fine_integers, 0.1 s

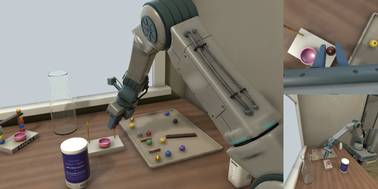R 694 158 80, 43 28 -86, 56 -83 1, 20. Base. Camera -185 346 541, 88 -30 -36, -33 -94 -2
69446,15790,7972,-27680,-8496,-7603,1989,0,0,0

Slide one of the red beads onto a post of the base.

69380,15656,4986,-27670,-8495,-7627,1679,1,0,-2
